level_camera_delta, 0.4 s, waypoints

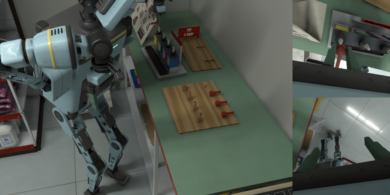R -140 662 747, 0 100 0, -56 0 -83, 110. L 79 873 1703, 3 100 0, 30 -1 -95, 24. Base. Camera 1091, 0 67 75, 100 0 0

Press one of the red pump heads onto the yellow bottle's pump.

R500500500500500500500 L501502500500500501477 B500500500
